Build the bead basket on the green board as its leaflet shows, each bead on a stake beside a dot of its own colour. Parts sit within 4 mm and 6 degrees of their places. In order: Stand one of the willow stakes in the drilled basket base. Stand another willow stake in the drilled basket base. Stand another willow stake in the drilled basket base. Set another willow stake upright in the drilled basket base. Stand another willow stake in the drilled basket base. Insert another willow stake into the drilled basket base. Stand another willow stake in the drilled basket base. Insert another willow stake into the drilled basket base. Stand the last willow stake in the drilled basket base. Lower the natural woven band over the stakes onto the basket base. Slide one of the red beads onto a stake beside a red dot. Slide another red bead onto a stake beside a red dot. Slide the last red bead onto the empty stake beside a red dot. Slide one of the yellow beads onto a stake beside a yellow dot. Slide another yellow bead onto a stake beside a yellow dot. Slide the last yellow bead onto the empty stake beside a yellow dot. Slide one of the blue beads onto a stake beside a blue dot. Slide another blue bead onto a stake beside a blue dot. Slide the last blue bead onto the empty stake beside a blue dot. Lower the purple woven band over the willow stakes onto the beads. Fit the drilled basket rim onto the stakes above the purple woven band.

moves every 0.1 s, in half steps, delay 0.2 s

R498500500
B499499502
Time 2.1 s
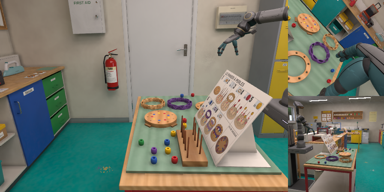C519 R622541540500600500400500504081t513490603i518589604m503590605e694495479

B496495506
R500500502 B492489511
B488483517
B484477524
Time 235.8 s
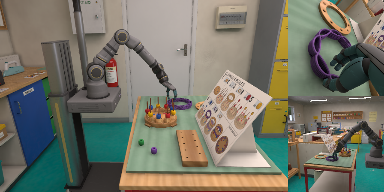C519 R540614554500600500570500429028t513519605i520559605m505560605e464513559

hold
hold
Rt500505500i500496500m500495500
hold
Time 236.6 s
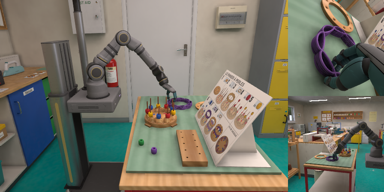C519 R540617554500600500570500429019t513524605i520555605m505555605e465514560

Rt500505500i500496500m500495500
Rt500505500i500496500m500495500
Rt500501499i499500500m500499499
Rt501505498i499498499m500497498
Rt501510496i499496498m500495497
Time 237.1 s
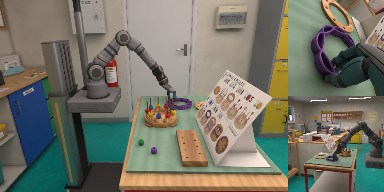C519 R540617554500600500570500429010t512528605i520551605m505550606e465514560

Rt501513496i499495498m499494497
R500488498
R500470498
R500444498
R500416500
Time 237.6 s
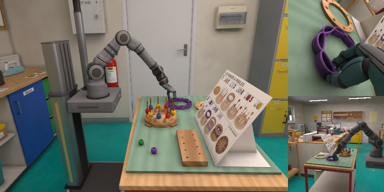C519 R540616554500600500570500429007t512530604i519550605m505549605e465514560

R500392500t502510497
R500372498
R496368487500506502500
R490372469498518502500
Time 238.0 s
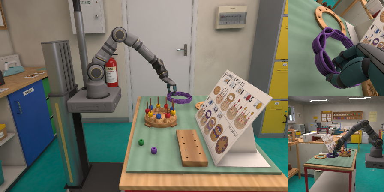C519 R540603554500600500570500429007t513530604i519551605m505549605e460509557

R481400449498530500500
R472436433496540499500
R470470423496546499500
R469490419494548499500
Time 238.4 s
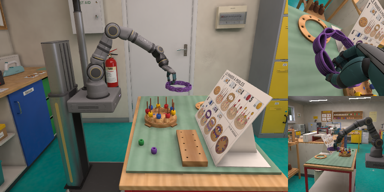C519 R539583550500600499562499422007t513530604i519551605m505549605e452503553

R470500417494550499500
R468502416494550499500t500510497
R468502416496550499500
R468502416496550499500
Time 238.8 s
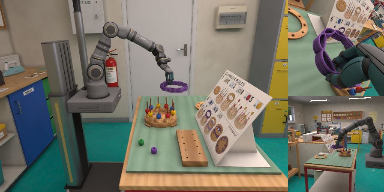C519 R534581537501600497540497408007t513530604i519551605m505549605e450502551

R468500416496550499500
R468500416494548501500
R470500417494548501500
R470500417494548499500
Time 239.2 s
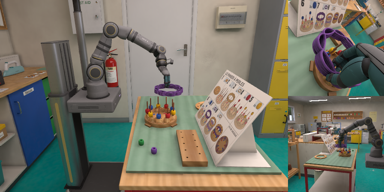C519 R528582523500600495513495401007t513530604i519551605m505549605e451502550

R472502425496546499500
R476500436496538499500
R482500456498526500500
R491500474498514500500
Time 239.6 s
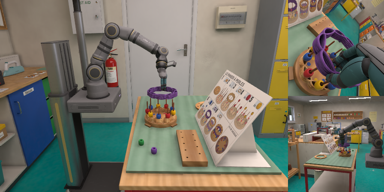C519 R523582510498600492486492401007t512530604i519551605m505549605e454504548

R496500489
hold
hold
R502512500500496498500
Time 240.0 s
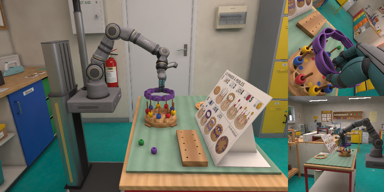C519 R521582506498600491478491403007t512530604i519551605m505549605e455504547

R504524503503490496500
R504532503503488496500
R502530502
R502522500
R502516500
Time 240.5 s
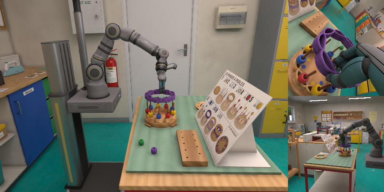C519 R522585506500600492481492402007t512530604i519551605m505549605e455504547

R502510500500498500500
R500508500
R502506500
R502504500
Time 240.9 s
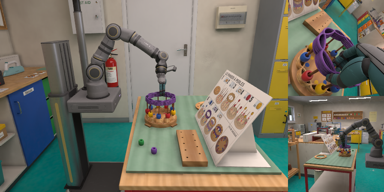C519 R522588507500600492483493402007t512530604i519551605m505549605e456505547

R502502502t499510496i500494498m500495498
R497500504
R493500503
R490500498
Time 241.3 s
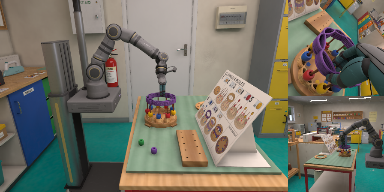C519 R522589507500600492484493402007t512530604i519551605m505549605e457505548

R491502494
R494502491
R500500490
R506500491
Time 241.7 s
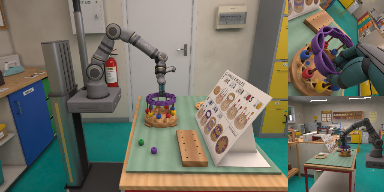C519 R521589507500600492484493402007t511530604i520550605m505549605e456505548

R509500494
R511502498t501510497i499496499
R507500504
R505500507
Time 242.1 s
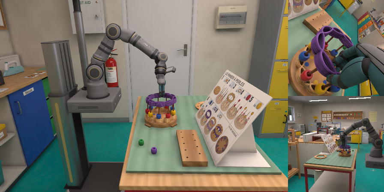C519 R521589506500600492483493402007t511530604i520550605m505549605e456505547

R500500508
R496500507
R491500504
R490500500
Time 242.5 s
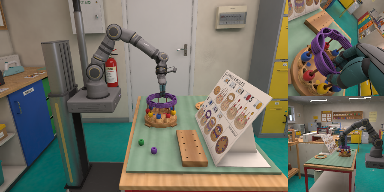C519 R522590507500600493484493402007t511530604i519551605m505549605e457505548

R491500494
R496502491
R500500490
R504502491t502509497i500494498m500494497
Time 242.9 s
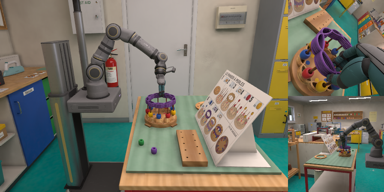C519 R521590507500600492484493402007t511530604i519551605m505549605e456505548

R505502497
R506502503
R503502505
hold
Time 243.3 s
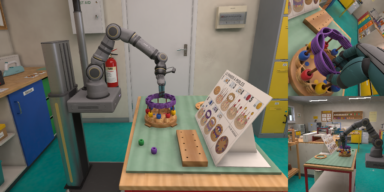C519 R521590506500600493483493402007t512530604i520551605m506549605e456505547

hold
hold
R500502498500504500500
R500506498498506500500
R500508498498508502500
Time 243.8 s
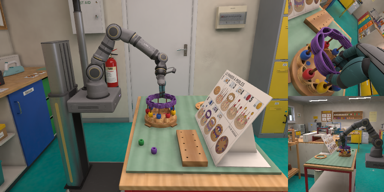C519 R521590507500600492484493402007t512530604i520550605m506549605e457505548

R500512500496508501500
R500522500
R500532500498506502500
R500536498e519514496
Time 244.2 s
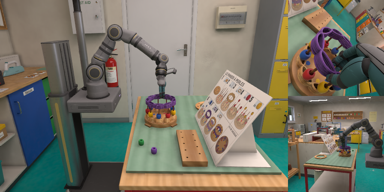C519 R521592506499600491480492402007t512530604i520550605m506549605e458506548

R500534498500502500500
R500528498
R500522500
hold
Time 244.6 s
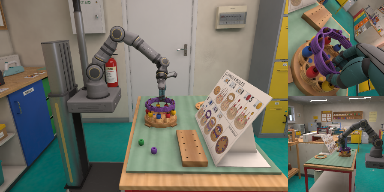C519 R521597506499600490478490403007t512530604i520550605m506549605e461509548

R500506498
Rt502510497
hold
hold
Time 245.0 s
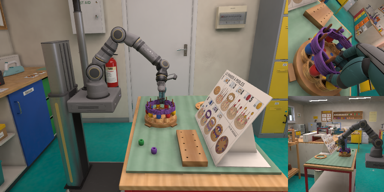C519 R522600506499600491478491403007t512530604i520550605m506549605e462510548

R500500500t502507498i499496499m499496498
Rt500502499i500499499m500499499
Rt500499500i500501500m500501500
Rt500499500i500501500m500501500
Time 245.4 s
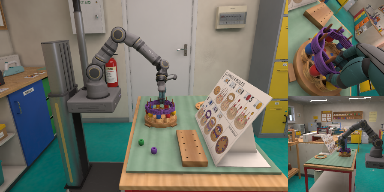C519 R522600506499600491478491403008t513530604i520551605m506549605e463510548

Rt500498500i500502500m500502500
Rt500498500i500502500m500503500
Rt500495500i500505500m500506500
Ri500504500
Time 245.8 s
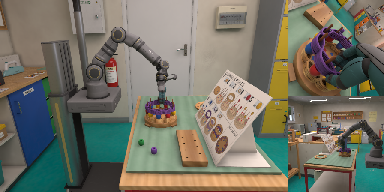C519 R522600506499600491478491403011t513528604i520552605m506551605e463510548

Rt500496500i500502500
hold
R500494498
R500470498
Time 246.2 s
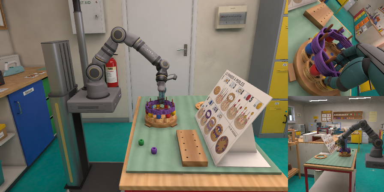C519 R522600506499600491478491403021t512523604i520556605m506556605e463510548

R502442500500498500500t500496500i500503500m500503500
R511420504500492500500t500491500i500509500m500509500
R524416511502484500500t500489500i500511500m500511500
R543444521502472502500m500508500
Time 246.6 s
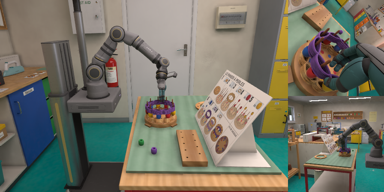C519 R522595506499600490478491403025t512521604i520558605m506558605e461508548

R558478528504460503500
R569506532504452503500
R575516535504448503500
R575518535504448503500
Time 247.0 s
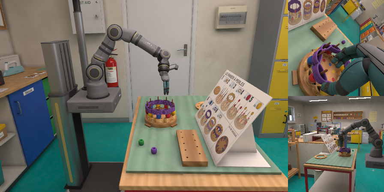C519 R528586510499600492494492401043t512512604i520567605m506567605e458506548

R575518535504448501500
R575518533504448501500
R575520533504448501500
R575520535504448501500
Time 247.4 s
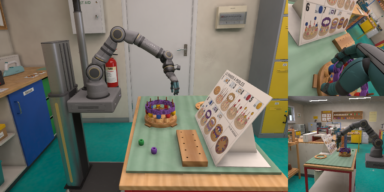C519 R541589516500600493523494403044t512511604i520567605m506568605e461509548

R575520535504448501500
R575520535504448501500
R575518535504448501500
R575520535504448501500
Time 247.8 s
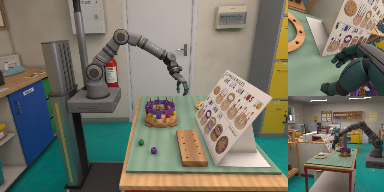C519 R553592521500600495550496413044t512511604i520567605m506568605e466512547

R575520535504450501500
R575520533504450501500
R575520533504448501500
R575524533504448501500
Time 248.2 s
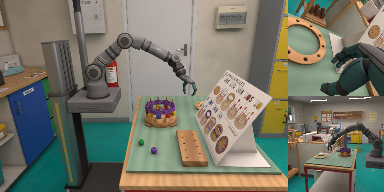C519 R565596527500600497572498431044t512511604i520567605m506568605e471517545

R571532532504450501500
R555548523504462501500
R536558515502476498500
R517548505502488498500
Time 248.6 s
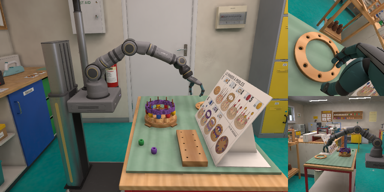C519 R577600533499600499589500454044t512511604i520567605m506568605e477526541

hold
hold
hold
R500500500
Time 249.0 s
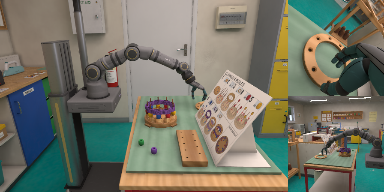C519 R580607534499600500592501461044t512511604i520567605m506568605e481533539

hold
R500510500
R498526500
R498542500
R498550500
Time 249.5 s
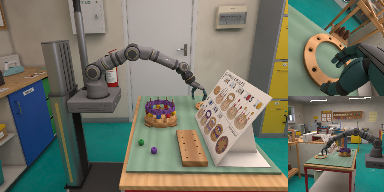C519 R580608534500600500592500461044t512511604i520567605m506568605e481534539

R498548498
R498538498
R500524498
R500512500
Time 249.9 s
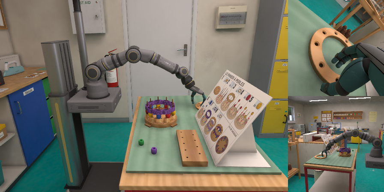C519 R580616534499600500592501461044t512511604i520567605m506568605e483537539

hold
hold
Rt500505500i500495500m500495500
hold
Rt500505500
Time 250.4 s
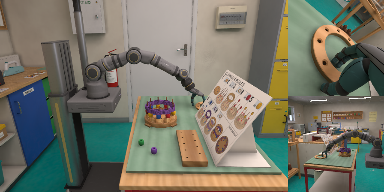C519 R580618534500600500592500461044t512511604i520567605m506568605e483538540

Rt500504500i500496500m500495500
Rt500504500i500496500m500495500
Ri500496500m500495500
Rt500503500i500496500m500495500
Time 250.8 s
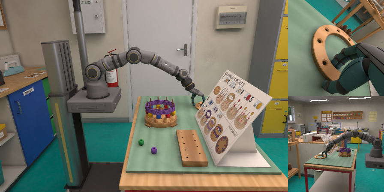C519 R580618534500600500592500461034t512516604i520562605m506563605e483538540

Rt500503500i500496500m500495500
Rt500503500i500496500m500495500
Rt500504500i500501500m500494500
Rt501500500i499500500m500499499
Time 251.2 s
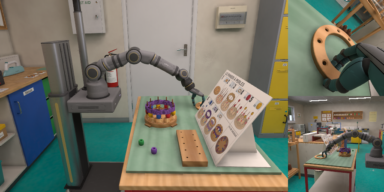C519 R580618534500600500592500461026t513520604i520558605m506558606e483538540

Rt500505499i499497499m499497498
Rt501509498i499495499m499495498
Rt501512497i500494499m499494498
R500488500
R500470500i500494499m500494498
R500442500
